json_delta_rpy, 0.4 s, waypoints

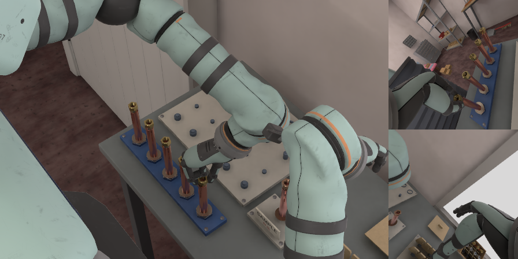R 449 -131 269, 0 0 -100, 100 0 0, 81, tips 13 -10 103, 18 89 104, 3 90 105. L 345 88 116, 0 -1 -100, 86 -51 0, 6, tips 14 -26 105, 13 -50 106, 5 -38 53. Base. Camera 2 -404 998, 35 52 -78, 79 -61 -4

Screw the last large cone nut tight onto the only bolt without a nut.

{"right": {"position": {"x": 0.2, "y": 0.3, "z": 0.1}, "thumb": {"thumb_x": -0.1, "thumb_y": 0.0, "thumb_z": 0.0}}, "left": {"position": {"x": 1.6, "y": -1.2, "z": 0.0}, "rotation": {"roll": 0.2, "pitch": -0.3, "yaw": -51.5}, "grip": 0.00, "thumb": {"thumb_x": 0.5, "thumb_y": -11.5, "thumb_z": -3.1}, "index": {"index_x": 2.1, "index_y": 11.4, "index_z": -4.2}, "middle": {"middle_x": 0.0, "middle_y": 0.0, "middle_z": -0.1}}, "base": {"forward": 0.2, "left": -0.4, "turn_left": 0.0}}
